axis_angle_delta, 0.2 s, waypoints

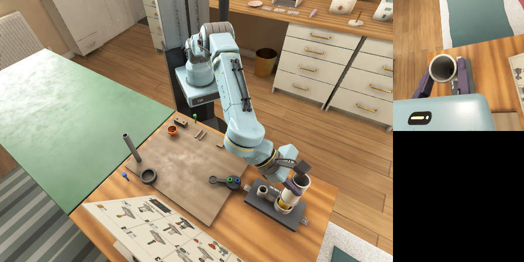R 843 -3 193, 66 49 -57, 59 -81 0, 42. Camera 978 -270 701, -62 14 -77, 31 95 -8

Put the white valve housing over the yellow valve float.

position: -0.1 0.0 -0.5; rotation: 0.80 0.35 0.49 1.0; gripper: 3.3
